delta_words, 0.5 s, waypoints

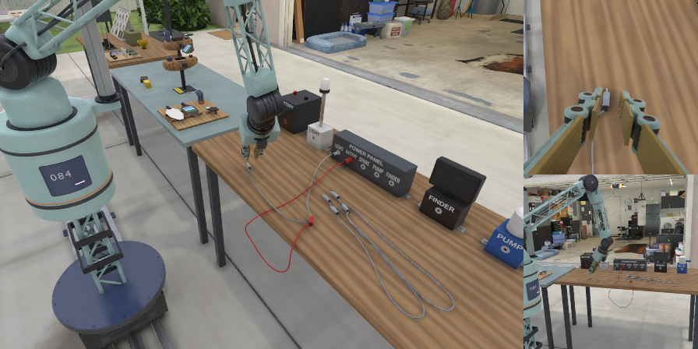R -39 661 1087, -15 82 55, 96 -1 27, 26. Base. Camera 742, 0 57 82, 100 0 0

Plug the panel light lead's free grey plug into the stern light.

R left 7 down 52 away 12 ccw 4 B500500500
